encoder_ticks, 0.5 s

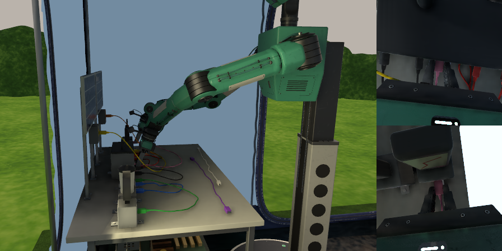R joints 45 25 -32 46 42 -59 -8, 793 -387 54, 39 6 -92, 18 -98 1, 17. L joints 72 6 -112 58 -119 53 -100, 724 29 50, 37 5 -93, 16 -99 1, 19. Torso joints 801. Base. Camera 520 1385 509, -2 -98 -20, -100 2 2
2560,2330,1681,2572,2526,1372,1956,17,2868,2120,772,2711,698,2656,909,19,801,0,0,2048

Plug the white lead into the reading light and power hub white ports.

2555,2336,1681,2588,2525,1358,1964,27,2874,2125,772,2726,697,2662,916,27,801,0,0,2048
